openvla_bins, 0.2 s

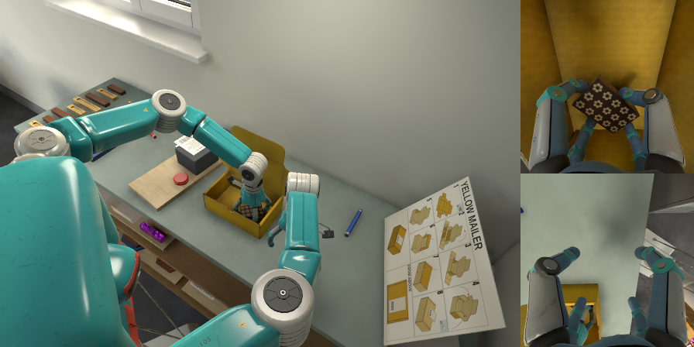R 87 181 868, -3 70 72, -98 11 -15, 99, tips 0 -56 123, 57 0 124, 0 56 123, -56 0 123. L -26 130 1089, -3 69 72, -20 -71 67, 44, tips 0 30 122, 43 0 123, 0 -27 123, -39 0 123. Base. Camera 1699, 3 -69 -72

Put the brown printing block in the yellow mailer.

128 128 128 128 128 128 201 128 128 128 128 128 128 128 128 128 128 128 128 128 132 132 128 128 128 60 128 128 128 129 128 128 128 128 128 128 128 128 128 128 128
